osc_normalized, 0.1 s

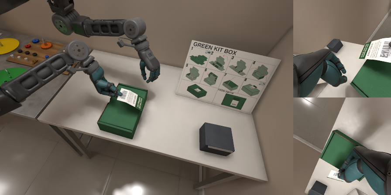R 330 25 975, 96 -12 -23, -24 0 -97, 0, tips 15 39 124, 17 49 125, 6 45 63, -10 43 55. L 418 159 966, -3 -6 -100, -89 45 0, 6, tips 15 -36 124, 21 -57 125, 4 -57 125, -13 -58 122. Base. Camera 501 -321 1455, -9 60 -79, 97 24 7

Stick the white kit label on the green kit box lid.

[-0.025, 0.004, -0.006, -0.006, 0.023, -0.012, 1.00, 0.000, 0.000, 0.000, 0.000, 0.000, 0.000, 0.000, 0.000, 0.000, 0.000, 0.000, 0.000, 0.000, 0.000, 0.000, 0.000, 0.000, 0.000, 0.87, 0.000, 0.000, 0.000, 0.000, 0.000, 0.000, 0.000, 0.000, 0.000, 0.000, 0.000, 0.000, 0.000, 0.000, 0.000]
